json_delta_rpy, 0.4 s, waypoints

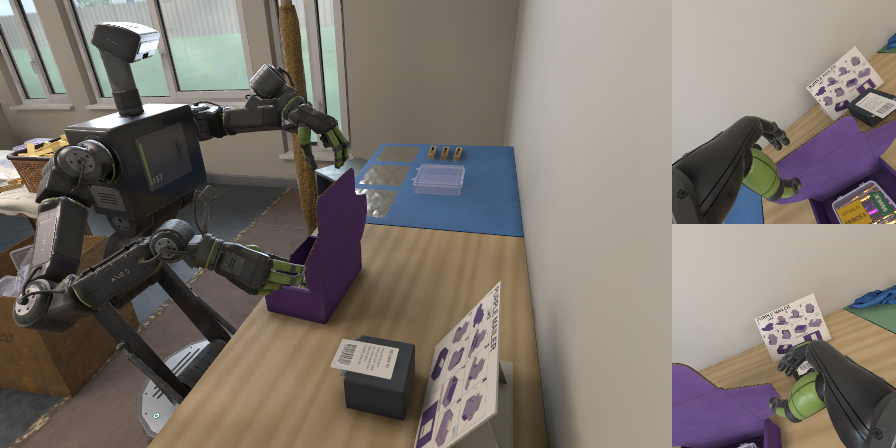R 585 -212 217, 36 76 -54, 90 -43 -1, 40, tips 15 20 125, 24 74 125, 6 74 125, -10 40 66, -21 39 60. L 568 24 349, 18 0 -98, -98 3 -18, 51, tips 15 -13 124, 24 -78 125, 6 -79 125, -10 -40 66, -21 -39 60. Base. Camera 971 -784 658, -39 80 -46, 91 40 -8

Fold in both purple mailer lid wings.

{"right": {"position": {"x": 0.5, "y": 0.8, "z": -0.5}, "rotation": {"roll": -0.1, "pitch": 0.0, "yaw": -0.1}, "grip": 0.42, "thumb": {"thumb_x": -0.2, "thumb_y": -0.2, "thumb_z": 0.3}, "index": {"index_x": 0.0, "index_y": -0.7, "index_z": -0.5}, "middle": {"middle_x": 0.0, "middle_y": -0.2, "middle_z": -0.5}, "ring": {"ring_x": -0.1, "ring_y": -0.4, "ring_z": -0.7}, "little": {"little_x": 0.1, "little_y": -0.1, "little_z": -0.8}}, "left": {"position": {"x": 31.7, "y": -17.1, "z": -7.7}, "rotation": {"roll": -0.5, "pitch": -1.0, "yaw": 1.4}, "grip": 0.42, "thumb": {"thumb_x": 0.0, "thumb_y": -6.4, "thumb_z": 0.0}, "index": {"index_x": 0.0, "index_y": 4.3, "index_z": 0.0}, "middle": {"middle_x": 0.0, "middle_y": 5.0, "middle_z": 0.0}, "ring": {"ring_x": -0.1, "ring_y": -0.1, "ring_z": 0.3}, "little": {"little_x": -0.4, "little_y": 0.0, "little_z": 0.3}}, "base": {"forward": -0.1, "left": 0.0, "turn_left": 0.0}}
